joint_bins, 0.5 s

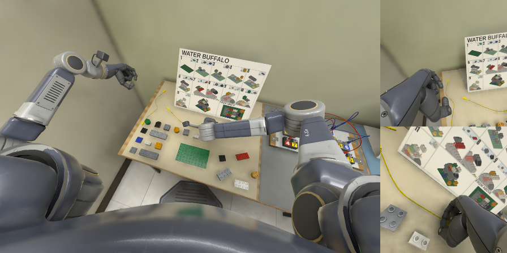R joints 17 67 -121 90 25 -72 115, 461 -48 -4, 0 0 -100, 98 -22 0, 0, tips 18 38 106, 19 53 108, 7 43 66, -10 40 58, -21 41 53. L joints 71 71 -77 83 91 -58 14, 556 307 228, 0 -50 -86, -100 0 0, 13, tips 17 -27 106, 17 -67 107, 6 -43 75, -10 -40 66, -21 -39 59. Torso joints 588. Base. Camera 100 8 669, 49 5 -87, 9 -100 0

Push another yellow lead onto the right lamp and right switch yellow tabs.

129 133 133 133 133 123 124 1 128 128 128 128 128 128 128 129 127 128 129 127 128 129 127 128 128 128 128 128 128 128 34 128 128 128 128 128 128 128 128 128 128 128 128 128 128 128 128 128 128 128
